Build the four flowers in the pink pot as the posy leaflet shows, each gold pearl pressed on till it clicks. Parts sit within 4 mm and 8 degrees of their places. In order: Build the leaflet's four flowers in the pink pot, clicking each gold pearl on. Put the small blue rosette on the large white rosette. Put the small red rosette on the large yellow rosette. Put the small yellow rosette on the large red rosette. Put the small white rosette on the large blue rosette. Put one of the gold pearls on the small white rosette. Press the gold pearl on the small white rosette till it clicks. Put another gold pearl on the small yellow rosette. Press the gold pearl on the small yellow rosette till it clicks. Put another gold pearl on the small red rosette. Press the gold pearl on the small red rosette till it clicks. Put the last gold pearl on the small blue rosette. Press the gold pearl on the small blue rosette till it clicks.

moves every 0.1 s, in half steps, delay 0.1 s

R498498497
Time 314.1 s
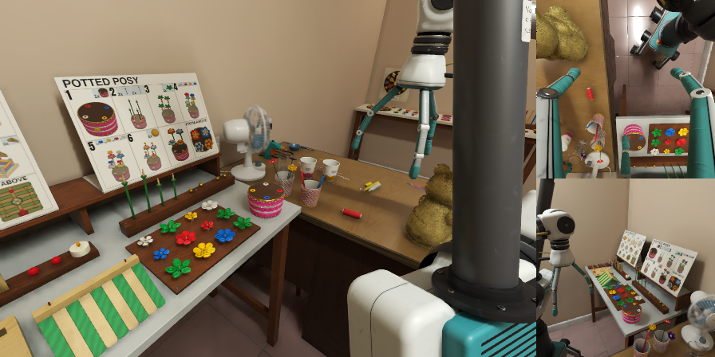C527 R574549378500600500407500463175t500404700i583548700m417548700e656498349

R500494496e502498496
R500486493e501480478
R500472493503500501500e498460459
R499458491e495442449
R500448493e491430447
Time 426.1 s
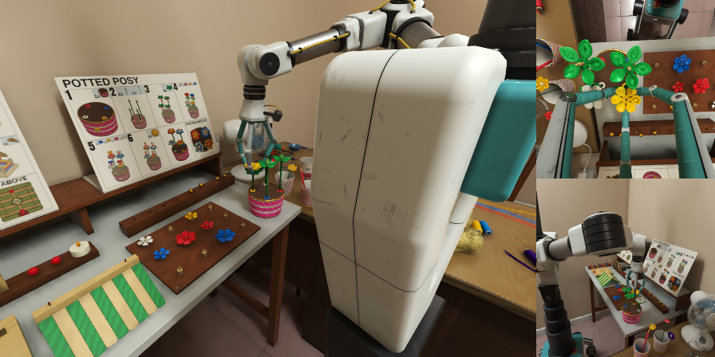C527 R491578420500600500406500465036t500475700i521513700m479512700e579480426

Rt500496500i504502500m496502500
hold
hold
hold
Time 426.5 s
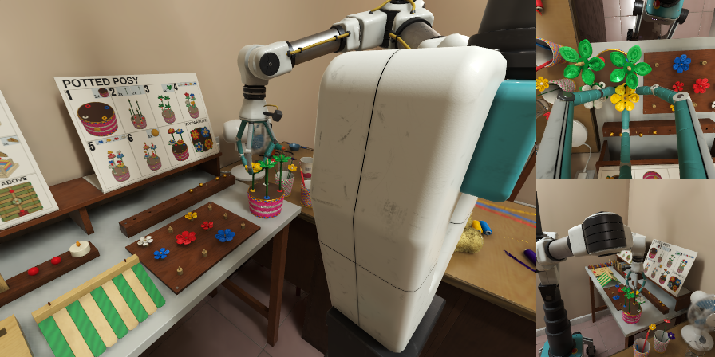C527 R491578420500600500406500465044t500472700i525515700m475514700e579480426

hold
hold
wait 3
R499478496
R499460496
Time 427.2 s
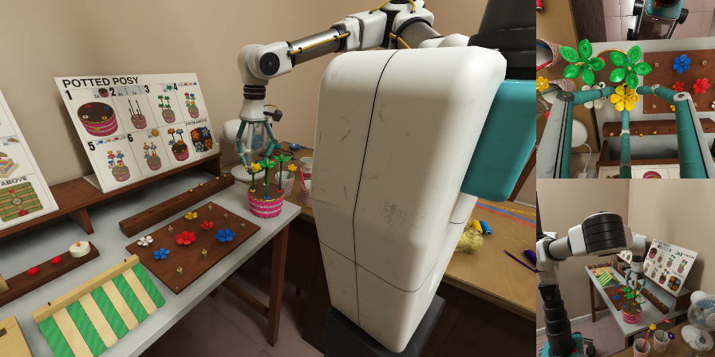C527 R491578420500600500406500465045t500472700i525515700m475514700e579480426

R499460496
hold
R500492498500498500500
hold
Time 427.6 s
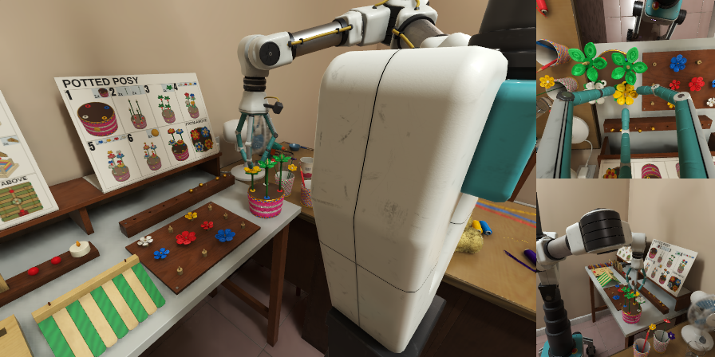C527 R491573420500600500406500465045t500472700i525515700m475514700e580478426

hold
hold
R478488472e477486497
R452482447e447474493
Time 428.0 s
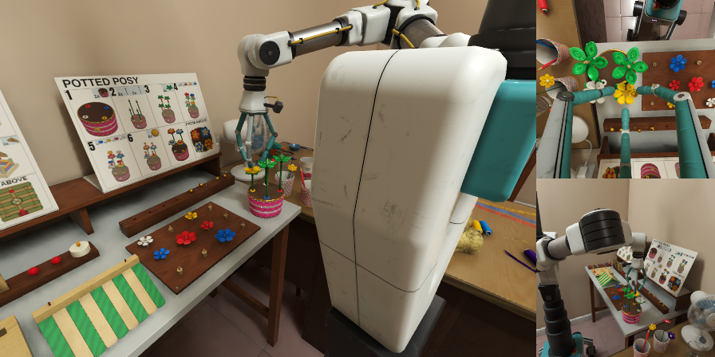C527 R491573420500600500406500465045t500472700i525515700m475514700e579478425

R426488420e416472491
R415504407e398482491
R412524402500498500500e392492490
R410534402500496500500e385502487
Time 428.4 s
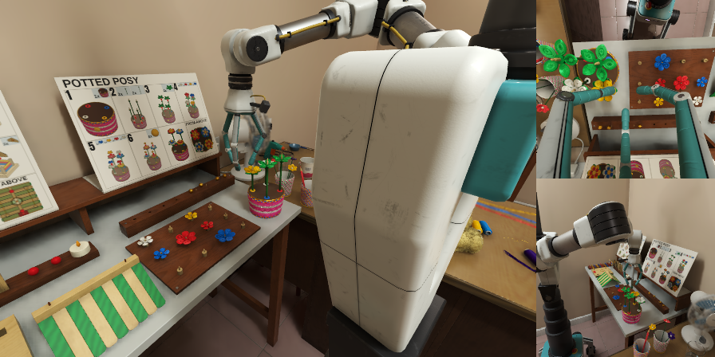C527 R479572407500600500407500465045t500471700i525515700m475514700e562473423

R412546404e384510484
R413552406e386520481
R417562409498496502500e389526476
R423570414
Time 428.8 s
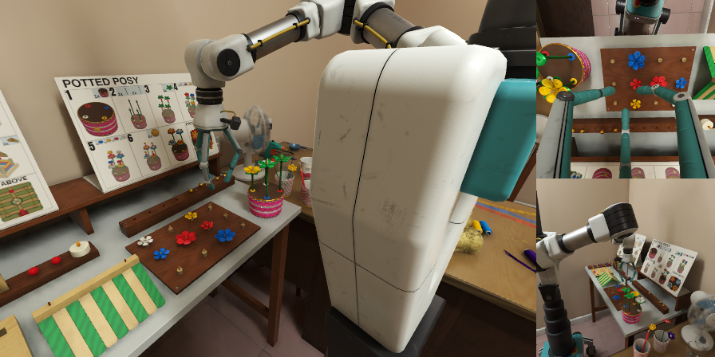C527 R463580391501600501407501463045t500471700i525515700m475514700e541475419

R431584423
R439594433
R457596452
R475586468e448552488
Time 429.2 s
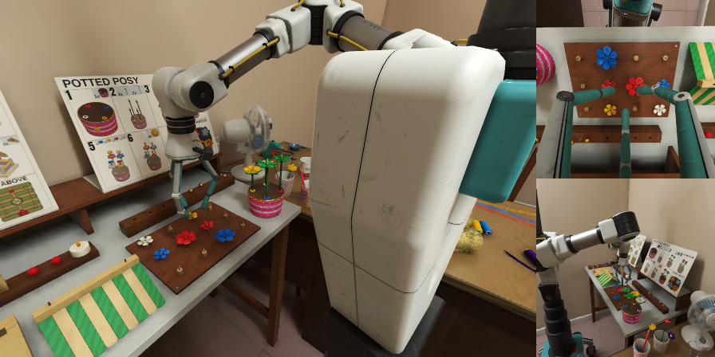C527 R452595378500600500408500462045t500472700i525515700m475514700e524484415

R488558484
R496526493500498502500
hold
hold
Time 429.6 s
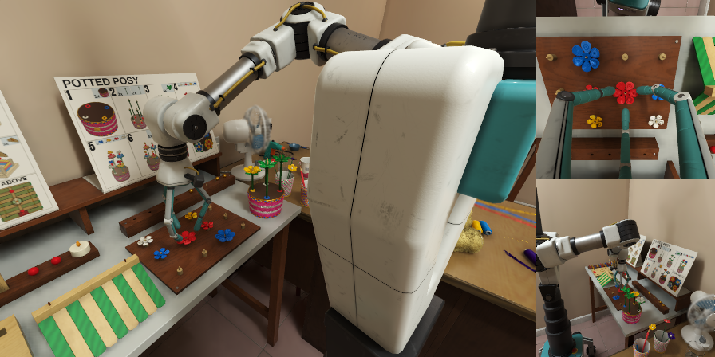C527 R449605376500600500408500461045t500471700i525515700m475514700e520488414

R500498498
hold
R500508498
R502526498
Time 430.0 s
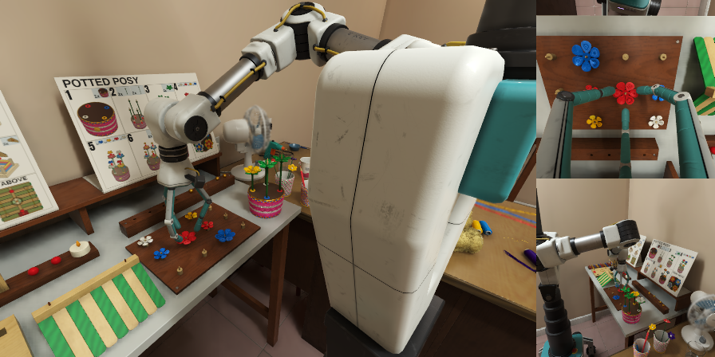C527 R449605376500600500408500461045t500472700i525515700m475514700e520488414

R501538496
R501536496
R502526498
hold
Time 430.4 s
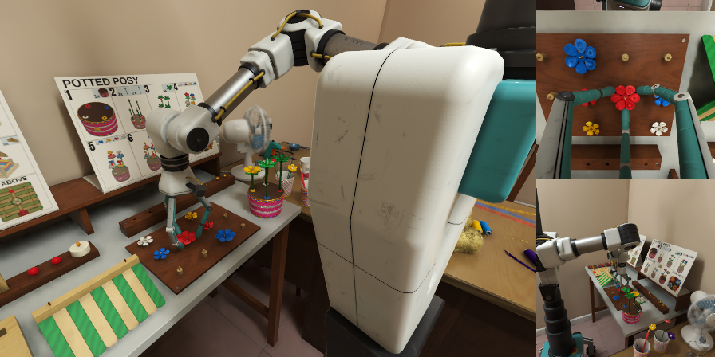C527 R449611376500600500408500461045t500471700i525515700m475514700e519492415

hold
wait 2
Rt500504500i496498500m504498500
hold
hold
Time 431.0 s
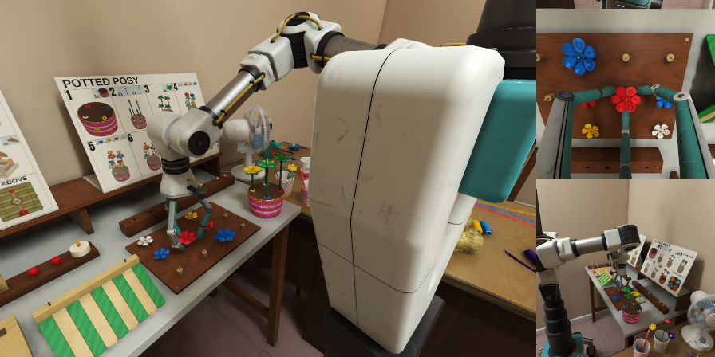C527 R450612376500600500408500461041t500474700i523514700m477513700e519493415

hold
hold
hold
hold
